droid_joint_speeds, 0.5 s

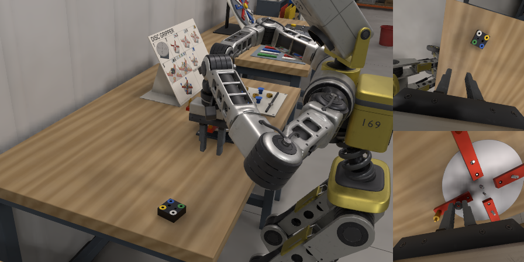R joints 102 21 -97 102 -80 85 -85, 398 -30 96, 0 0 -100, -25 -97 0, 19. L joints 103 82 -80 131 -73 106 -38, 294 312 164, 0 0 -100, 100 1 0, 33. Torso joints 337. Base. Camera 12 1158 662, 32 -83 -45, -92 -38 5

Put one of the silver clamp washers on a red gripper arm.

[-0.02, -0.01, -0.06, 0.01, -0.03, -0.06, 0.00, 1.00, 0.00, 0.00, 0.00, 0.00, -0.01, -0.01, 0.00, 0.70, 0.002, 0.000, 0.000, 0.000]
